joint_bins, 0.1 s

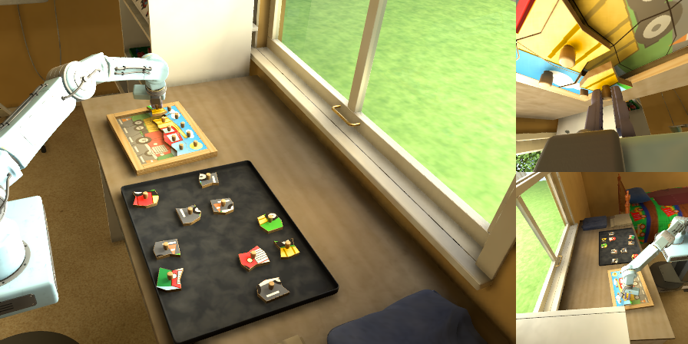R joints -52 72 -29 43 31 61 117, 603 559 822, 14 38 -91, -94 35 0, 13. Torso joints 469. Base. Camera 254 -912 1689, 37 70 -61, 91 -41 7

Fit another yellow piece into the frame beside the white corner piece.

127 127 129 132 129 126 127 32 128 128 128 128
